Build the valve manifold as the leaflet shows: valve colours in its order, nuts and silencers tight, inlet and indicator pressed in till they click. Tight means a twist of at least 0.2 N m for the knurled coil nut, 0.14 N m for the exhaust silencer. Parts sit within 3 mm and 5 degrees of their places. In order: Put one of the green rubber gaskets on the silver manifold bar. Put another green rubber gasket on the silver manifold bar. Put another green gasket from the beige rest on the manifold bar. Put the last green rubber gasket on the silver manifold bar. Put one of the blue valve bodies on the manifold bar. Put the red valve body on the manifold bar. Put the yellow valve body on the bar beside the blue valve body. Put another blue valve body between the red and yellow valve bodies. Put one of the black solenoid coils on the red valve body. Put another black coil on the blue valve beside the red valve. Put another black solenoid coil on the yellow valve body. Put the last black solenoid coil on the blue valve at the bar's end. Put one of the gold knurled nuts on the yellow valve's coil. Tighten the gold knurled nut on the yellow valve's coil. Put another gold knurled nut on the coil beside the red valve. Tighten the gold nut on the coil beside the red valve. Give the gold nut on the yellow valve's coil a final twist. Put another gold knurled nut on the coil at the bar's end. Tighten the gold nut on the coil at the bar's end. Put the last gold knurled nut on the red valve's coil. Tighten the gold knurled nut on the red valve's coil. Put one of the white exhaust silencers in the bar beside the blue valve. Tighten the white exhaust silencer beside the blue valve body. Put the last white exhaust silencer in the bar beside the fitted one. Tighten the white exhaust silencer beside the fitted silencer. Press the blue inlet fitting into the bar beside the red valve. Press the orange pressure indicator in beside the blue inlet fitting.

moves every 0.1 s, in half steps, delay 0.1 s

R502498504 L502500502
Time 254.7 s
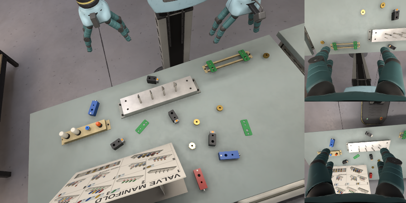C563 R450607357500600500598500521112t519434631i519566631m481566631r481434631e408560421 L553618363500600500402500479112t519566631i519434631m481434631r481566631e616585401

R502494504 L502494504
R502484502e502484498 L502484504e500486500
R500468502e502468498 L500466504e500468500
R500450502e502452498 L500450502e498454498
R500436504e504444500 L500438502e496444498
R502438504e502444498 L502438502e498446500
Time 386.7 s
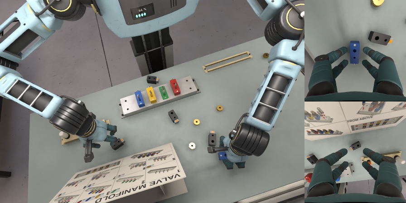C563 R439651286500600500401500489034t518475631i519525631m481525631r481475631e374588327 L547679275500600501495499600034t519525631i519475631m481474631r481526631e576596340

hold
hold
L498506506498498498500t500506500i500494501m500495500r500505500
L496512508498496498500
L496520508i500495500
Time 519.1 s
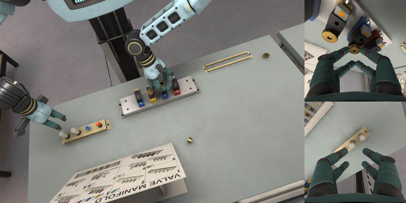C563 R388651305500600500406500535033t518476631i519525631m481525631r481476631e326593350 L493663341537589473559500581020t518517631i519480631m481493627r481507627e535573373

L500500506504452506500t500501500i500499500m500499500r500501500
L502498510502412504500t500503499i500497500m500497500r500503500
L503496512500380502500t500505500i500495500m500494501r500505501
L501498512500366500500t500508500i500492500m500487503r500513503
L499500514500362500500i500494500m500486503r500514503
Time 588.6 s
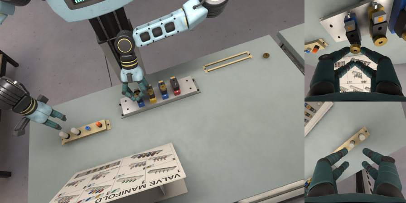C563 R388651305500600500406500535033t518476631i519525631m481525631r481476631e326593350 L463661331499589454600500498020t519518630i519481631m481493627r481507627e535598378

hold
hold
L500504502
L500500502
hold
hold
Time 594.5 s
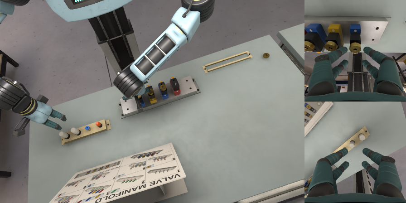C563 R388651305500600500406500535033t518476631i519525631m481525631r481476631e326593350 L461662339484590540407500462036t519526631i519474631m481474631r481525631e522589366

L492498492498360502500
L494498492498360502500
L496498490498360502500
L498498490500360504500
L502498490500360504500
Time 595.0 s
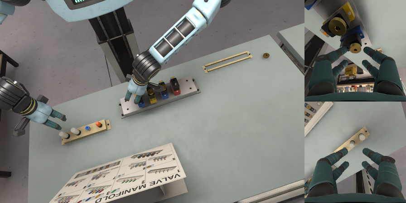C563 R388651305500600500406500535033t518476631i519525631m481525631r481476631e326593350 L459662335458591506485499401036t519526631i519474631m481474631r481525631e538588377

L504498492500362504500
L504500492500362502500
L506502494498360502500
L508500494498358502500e476554491
L510498494496366502500e463556482
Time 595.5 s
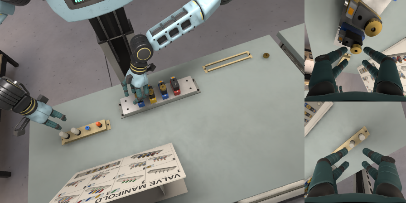C563 R388651305500600500406500535033t518476631i519525631m481525631r481476631e326593350 L461663333473591467576500436036t519526631i519474631m481474631r481526631e542589382

L510498496496404502500e467538481
L506498500498448500500e479522489
L504500502
hold
hold
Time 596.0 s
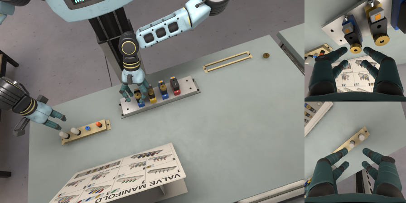C563 R388651305500600500406500535033t518476631i519525631m481525631r481476631e326593350 L462663331493590457599500483036t519526631i519474631m481474631r481525631e537597380

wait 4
L502500502
hold
hold
Lt500489500i500512500m500511500r500488500
L500498504500502500500
L500498504500512500500t500489500i500512500m500512500r500489500
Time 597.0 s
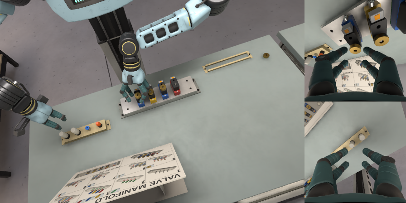C563 R388651305500600500406500535033t518476631i519525631m481525631r481476631e326593350 L462663331493590457599500483035t519526631i519475631m481474631r481525631e537597380

L498498504500526500500t500499499i500504498m500502499r500498499
L496500504500554500500t500496497i500509495m500505497r500495497
L494500506500582500500t500492496i500515493m500509495r500491495e529462515
L494500510500610500500i500514495
L495498512500626500500t500490497i500514495m500507497r500493497
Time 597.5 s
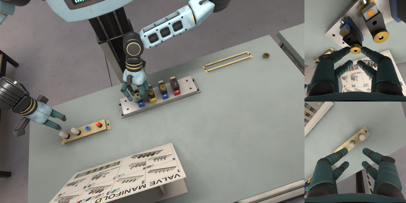C563 R388651305500600500406500535033t518476631i519525631m481525631r481476631e326593350 L461663332482590461591500458020t519519630i519483631m481488629r481511629e540594381

L495498514500636500500
L497498514500638500500
L499498514500640502500
L499498516500640502500
L503498516500640502500
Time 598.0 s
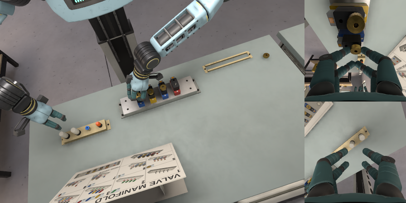C563 R388651305500600500406500535033t518476631i519525631m481525631r481476631e326593350 L460663335458591493517499401020t519519630i519483631m481493627r481506627e541586380

L505498518500640500500
L507498516500640500500
L509498516500642500500
L511498514502640500500e415496444
L513498511500640498500
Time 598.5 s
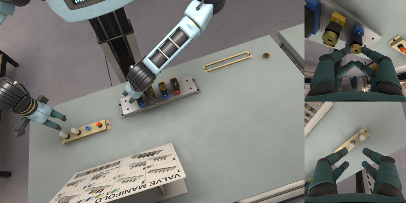C563 R388651305500600500406500535033t518476631i519525631m481525631r481476631e326593350 L461663338472590532424500435020t519519630i519483631m481493627r481506627e529588370

L512498507500640498500
L514498505500640498500
L514500503500640498500
L514500499498640498500
L512500497498642498500
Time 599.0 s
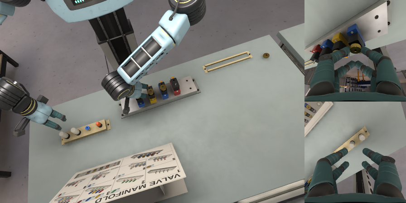C563 R388651305500600500406500535033t518476631i519525631m481525631r481476631e326593350 L464663339509590542402500522020t519518630i519482631m481493627r481506627e513586361

L512498495498642498500
L510498494500642498500
L506500492500640498500
L504500490500640498500
L500500490500640500500
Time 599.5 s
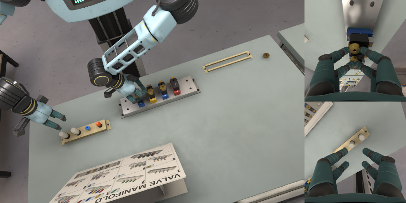C563 R388651305500600500406500535033t518476631i519525631m481525631r481476631e326593350 L467663336543590509479500598020t519517630i519481631m481493627r481506627e507581359

L498498490500642500500
L496498492500634500500
L496498496500596500500
Lt499493498i501517494m500502500
hold
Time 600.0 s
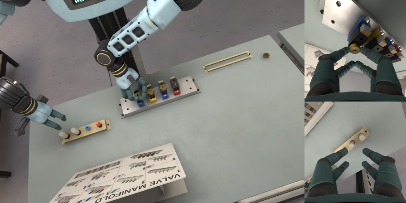C563 R388651305500600500406500535033t518476631i519525631m481525631r481476631e326594350 L466663332532590469569501573020t519517630i519481631m481493627r481506627e512572360

L500500504500502500500
hold
hold
L502498504500498500500t500494498i500512495r500498499
L502498504500488500500t500498500i500504499m500501500r500499500
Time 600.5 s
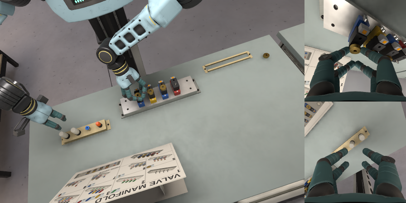C563 R388651305500600500406500535033t518476631i519525631m481525631r481476631e326593350 L466663332530590467574500568020t518518630i519481631m481493627r481506627e513571360

L504496508500452500500t500501500i500499500m500499500r500501500
L506496510500412502500t500503500i500497500m500497500r500503500
L507496514500380502500t500505500i500496500m500495500r500505500
L505498514500366502500t500508500i500494499m500487502r500513502
L503498516500362500500t500505501i500496500m500486503r500514504
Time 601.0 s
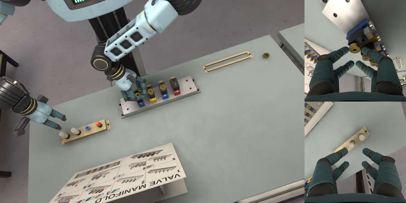C563 R388651305500600500406500535033t518476631i519525631m481525631r481476631e326593350 L467663334541590486530501595028t518522631i519477631m481489628r481510627e510575359

L501500516500362500500m500488503r500512503
L499500516500362500500r500508502
L495500516500362500500m500496501
L493500514500360500500e520526509
L491500512500360500500e535518514
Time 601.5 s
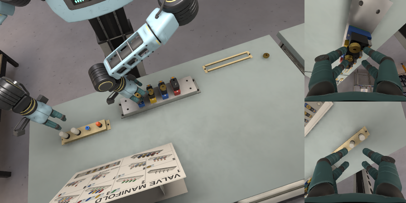C563 R388651305500600500406500535033t518476631i519525631m481525631r481476631e326593350 L466663338533590529434500575036t518526631i519474631m481475631r481525631e508584359

L490498508498360502500m500499500r500501500
L488498505498362502500
L490498502500362502500
L490500500500362502500
L490500498500360502500
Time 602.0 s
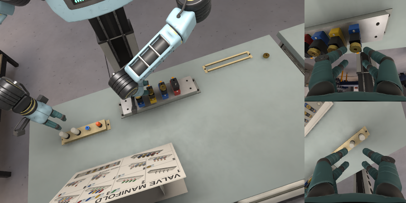C563 R388651305500600500406500535033t518476631i519525631m481525631r481476631e326593350 L462663339492590542402500482036t518526631i519474631m481474631r481526631e519587364

L490498494500360502500
L492498492500360502500
L494498492500360502500e568488553
L498498490500360502500e558480547
L500498490498360502500
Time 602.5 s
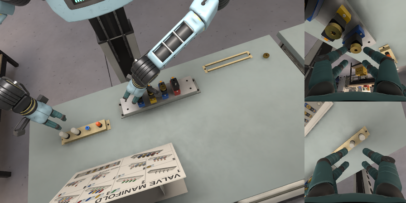C563 R388651305500600500406500535033t518476631i519525631m481525631r481476631e326593350 L460663336460591515465500406036t518526631i519474631m481474631r481526631e535588374

L502498490498362504500
L502498492498362504500
L504500494500360504500
L506502494500360504500
L510500492498358502500e478558493
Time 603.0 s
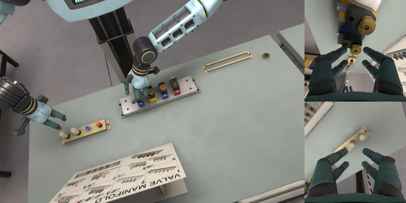C563 R388651305500600500406500535033t518476631i519525631m481525631r481476631e326593350 L460663333467590473562500422036t518526631i519474631m481474631r481526631e542586381

L510498494498366502500e463554480
L508498496496404500500e467540479
L504498500498448500500
hold
hold
